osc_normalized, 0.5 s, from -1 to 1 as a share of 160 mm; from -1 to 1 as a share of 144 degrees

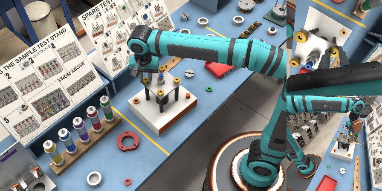R 609 93 204, -1 0 -100, 93 37 0, 24. Camera 134 782 1216, 35 -49 -80, -86 -50 -7

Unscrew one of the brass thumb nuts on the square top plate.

[0.003, -0.003, 0.001, 0.001, 0.000, 0.409, 1.00]
